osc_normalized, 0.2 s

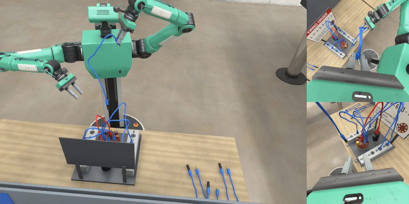R 465 -185 313, 43 60 -67, 81 -58 0, 34. L 432 63 626, 11 -48 -87, -97 -24 1, 15. Base. Camera 1588 13 1219, -73 16 -66, 18 98 4

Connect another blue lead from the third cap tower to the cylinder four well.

[0.000, 0.000, 0.000, 0.000, 0.000, 0.000, 0.38, 0.000, 0.000, 0.000, 0.000, 0.000, 0.000, 1.00, 0.000, 0.000, 0.000]
